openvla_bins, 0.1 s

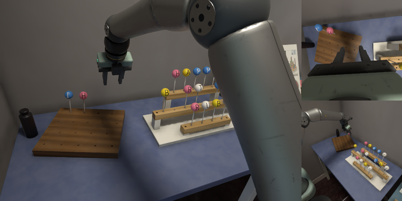R -142 -74 726, -23 59 78, 93 -11 36, 45. Base. Camera 543, 6 -85 -52

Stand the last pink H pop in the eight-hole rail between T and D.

110 128 132 128 128 129 105 128 128 128
